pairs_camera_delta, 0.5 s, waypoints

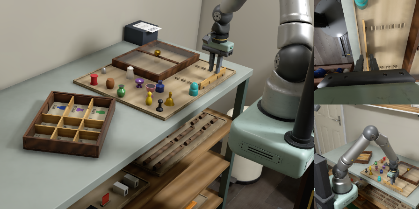R 225 -139 1927, -8 88 47, -82 -33 47, 18. Camera 834, 8 -88 -47

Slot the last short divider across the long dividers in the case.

position x=-3 y=+33 z=+17 rotation rx=+0.0 ry=+0.1 rz=+0.0
